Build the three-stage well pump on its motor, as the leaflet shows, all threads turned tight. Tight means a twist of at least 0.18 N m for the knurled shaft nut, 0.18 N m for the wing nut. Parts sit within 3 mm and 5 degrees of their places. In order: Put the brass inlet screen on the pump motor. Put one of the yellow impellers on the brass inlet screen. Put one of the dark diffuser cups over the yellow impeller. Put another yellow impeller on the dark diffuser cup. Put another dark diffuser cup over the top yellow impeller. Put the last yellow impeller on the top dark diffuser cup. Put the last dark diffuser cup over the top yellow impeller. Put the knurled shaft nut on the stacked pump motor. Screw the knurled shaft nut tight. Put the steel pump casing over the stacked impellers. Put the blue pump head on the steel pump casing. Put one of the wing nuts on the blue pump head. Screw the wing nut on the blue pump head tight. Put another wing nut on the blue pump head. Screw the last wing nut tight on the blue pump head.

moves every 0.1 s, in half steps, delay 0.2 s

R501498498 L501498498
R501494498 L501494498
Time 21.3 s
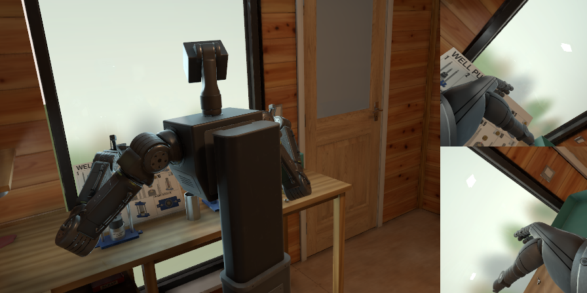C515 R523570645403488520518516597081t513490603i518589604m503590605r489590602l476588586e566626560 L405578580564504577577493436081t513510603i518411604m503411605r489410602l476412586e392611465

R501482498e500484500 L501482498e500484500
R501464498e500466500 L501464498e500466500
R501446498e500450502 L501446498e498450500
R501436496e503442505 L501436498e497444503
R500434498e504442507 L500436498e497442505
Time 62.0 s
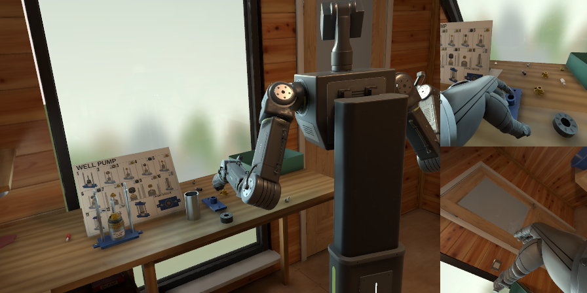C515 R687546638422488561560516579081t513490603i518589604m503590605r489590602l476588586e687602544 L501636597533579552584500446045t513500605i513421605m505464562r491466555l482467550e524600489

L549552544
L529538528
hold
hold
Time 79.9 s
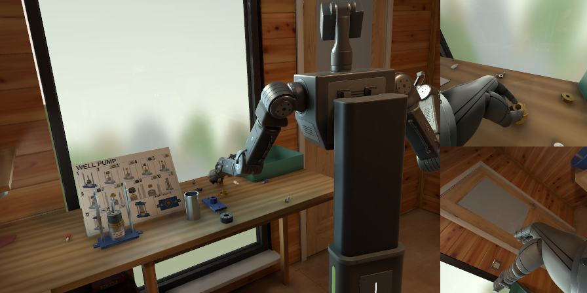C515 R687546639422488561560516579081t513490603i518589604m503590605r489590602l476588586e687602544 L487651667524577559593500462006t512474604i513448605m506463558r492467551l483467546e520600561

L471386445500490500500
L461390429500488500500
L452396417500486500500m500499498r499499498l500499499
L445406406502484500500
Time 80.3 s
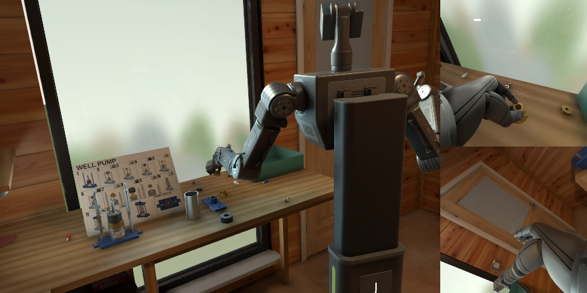C515 R687546639422488561559516579081t513490603i518589604m503590605r489590602l476588586e687602544 L484637662522577560594500465006t513474604i513448605m506463555r492467550l482467545e517602555

L441414399502484500500
L438424393500482500500
L435432390500482500500e466494424
L432438386500480500500e468492423
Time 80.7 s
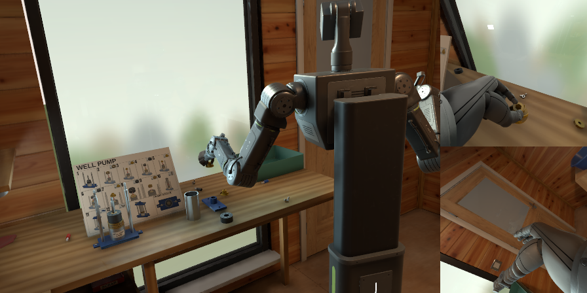C515 R687546639422488561559516579081t513490603i518589604m503590605r489590602l476588586e687602544 L476621648517576562596500473006t513474604i513448605m506462553r491466548l482466544e512603543

L432442384500480500500e472490422
L431448382500478500500e476490425
L430452383500478500500
L430456383500478500500
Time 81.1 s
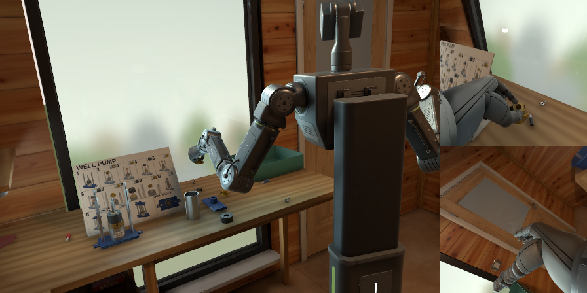C515 R687546639422488561559516579081t513490603i518589604m503590605r489590602l476588586e687602544 L464609628510576564599500485006t513474604i513448605m506462553r491466548l482466544e506602527

L429458381500478500500
L427462380500478500500
L426464378500478500500
L424468378498478500500
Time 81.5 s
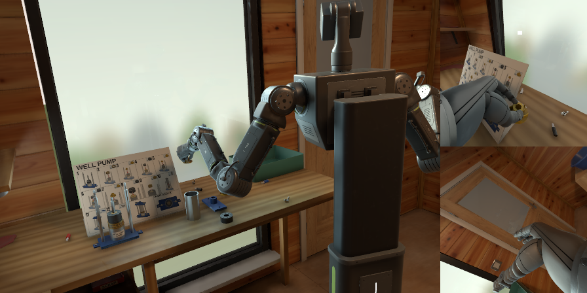C515 R687546639422488561559516579081t513490603i518589604m503590605r489590602l476588586e687602544 L453602609502576565600500497006t513474604i513448605m506462553r491466548l482466544e504600516

L424470378498476500500e499482443
L424472378500476500500e500482447
L424474378500476500500e501482451
L422478378500476500500e502484456
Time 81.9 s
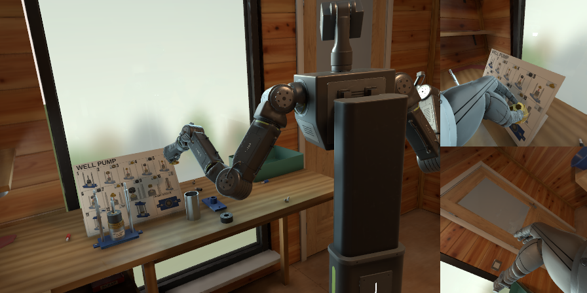C515 R687546638422488561560516579081t513490603i518589604m503590605r489590602l476588586e687602544 L440597590495577564600500509006t513474604i513448605m506462553r491466548l482466544e504598506

L422480378500476500500e501484461
L420484379500476502500
L420486379499476502500
L419490381499476502500
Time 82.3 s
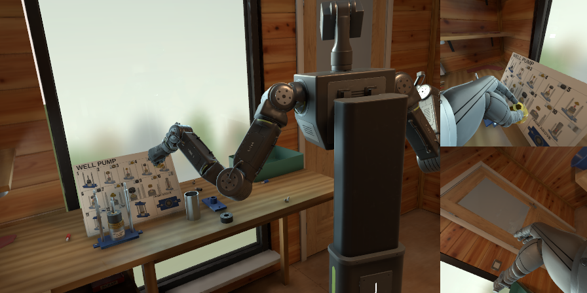C515 R687546638422488561560516579081t513490603i518589604m503590605r489590602l476588586e687602544 L428593571487576563598499521006t513474604i513448605m506462553r491466548l482466544e504595500

L417494382498476500500
L414502385500476500500
L412512387500474500500e480480486
L413526401500476500500
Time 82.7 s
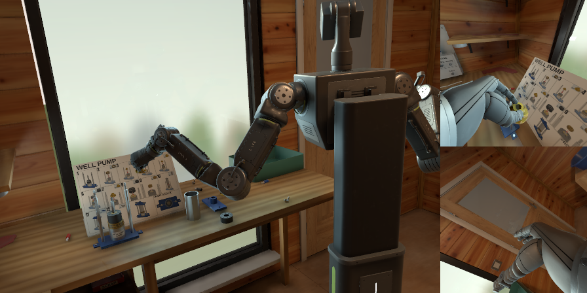C515 R687546638422488561559516579081t513490603i518589604m503590605r489590602l476588586e687602544 L416592554480577561595500532006t513474604i513448605m506462553r491466548l482466544e504593497

L416542421500478500500
L429550449500482500500
L449552477
L470542495
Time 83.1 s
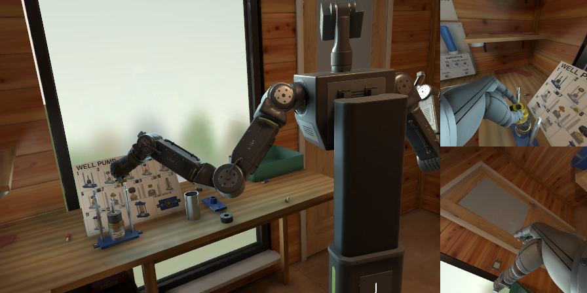C515 R687546638422488561560515579081t513490603i518589604m503590605r489590602l476588586e687602544 L400596536472577558590499544006t513474604i513448605m506462553r491466548l482466544e499589496

L486524501499496502500
hold
hold
L502500500
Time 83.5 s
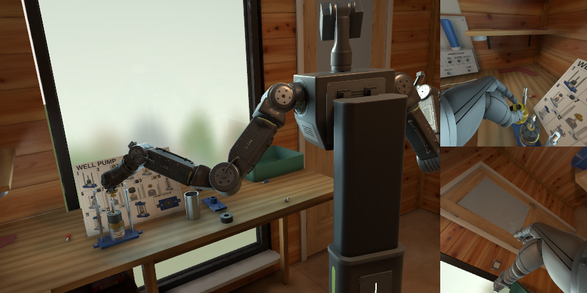C515 R687546638422488561560516579081t513490603i518589604m503590605r489590602l476588586e687602544 L394602535469577557588500548006t513474604i513448605m506462553r491466548l482466544e498590498

Lt502491498r500499499l500499499
hold
hold
L502498501
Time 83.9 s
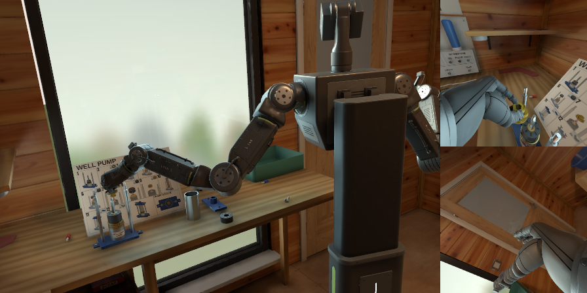C515 R687546638422488561560516579081t513490603i518589604m503590605r489590602l476588586e687602544 L395602535469577556588500548006t513474604i513448605m506462553r491465547l482466543e498590498

L504498501
hold
hold
hold
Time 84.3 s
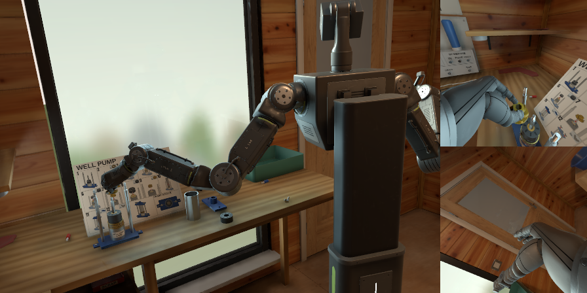C515 R687546638422488561560516579081t513490603i518589604m503590605r489590602l476588586e687602544 L395602535469577556588500548007t514474604i513448605m506462553r492465547l482465543e498590498

L494504512
L486508526
L480512538500498500500
L477516542
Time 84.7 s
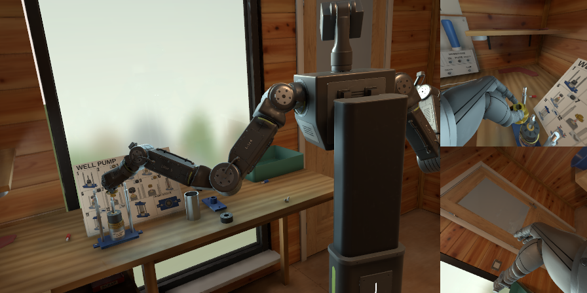C515 R687546638422488561560516579081t513490603i518589604m503590605r489590602l476588586e687602544 L394603537469577556588500548006t514474604i513448605m506462553r492465547l482465543e497590500

L479522540500496500500
L483528535
L489530523
L496532511
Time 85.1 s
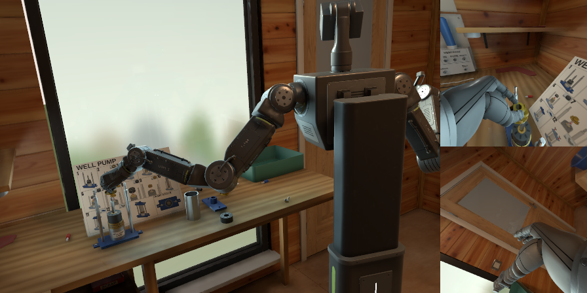C515 R687546638422488561560516579081t513490603i518589604m503590605r489590602l476588586e687602544 L390606543468577556587500550006t514474604i513448605m506462553r492465547l482465543e495589504

L500530502
L502530500
L501526498
L502524500
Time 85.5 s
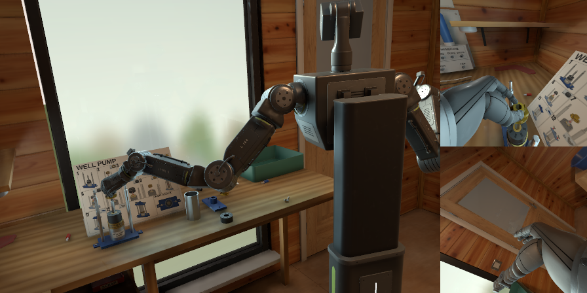C515 R687546638422488561560516579081t513490603i518589604m503590605r489590602l476588586e687602544 L389612545468577556587500550006t514474604i513448605m506462553r492465547l482465543e495590507

L502522500e501500498
L502520500
hold
L501506498
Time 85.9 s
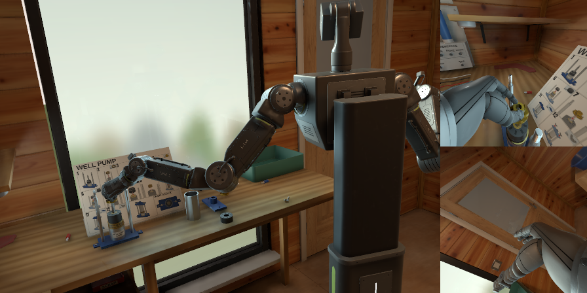C515 R687546638422488561560516579081t513490603i518589604m503590605r489590602l476588586e687602544 L389615545468577556587500550006t514474604i513448605m506462553r492465547l482465543e495591507

hold
hold
hold
L502516500
L502532500
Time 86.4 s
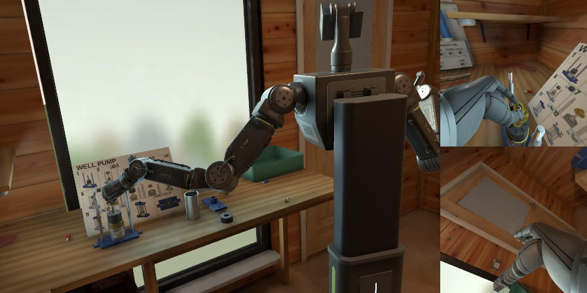C515 R687546638422488561560516579081t513490603i518589604m503590605r489590602l476588586e687602544 L389617545468577556587500550006t514474604i513448605m506462553r492465547l482465543e495591507

L502544500
L502544500
L502538500t500490497i501510496r500499500
L501530498
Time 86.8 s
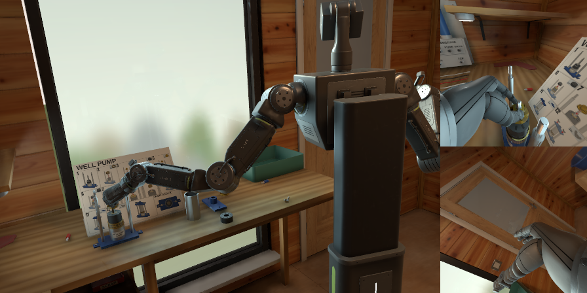C515 R687546638422488561560516579081t513490603i518589604m503590605r489590602l476588586e687602544 L389623545468577556587500550007t514475604i513448605m506462553r492465547l482465543e496592508

hold
hold
L502502500
hold
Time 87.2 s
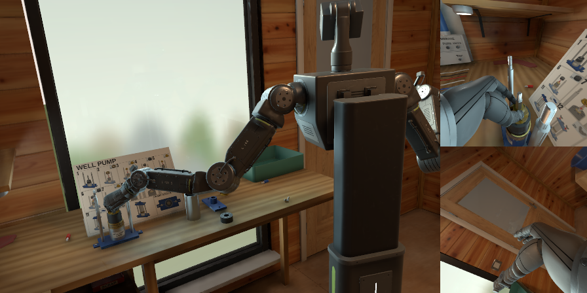C515 R687546638422488561560516579081t513490603i518589604m503590605r489590602l476588586e687602544 L390626545468577556587500550006t513475604i513449604m506462553r492464547l482465543e496592509

hold
Lt500495499i501505499
Lt500501500i500500501
Li500499500
Lt500502500i500499500
Lt500502500i500498499
Lt500503500i500497500
Lt500506500i500494500m500501503r500500502l500500502
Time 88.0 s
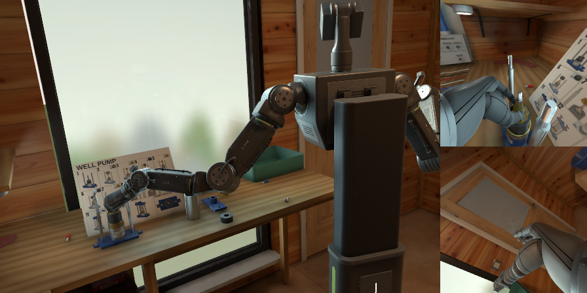C515 R687546638422488561560516579081t513490603i518589604m503590605r489590602l476588586e687602544 L390627545468577556587500550009t514476604i513447605m506462553r492464547l482465543e496593509

Lt499505500i499494501m500501506r500501503l500501503
Lm500501506r500503504l500502505
Li500497500m500500505r500502505
L506492490t500501500m500500504r500500503l500500503
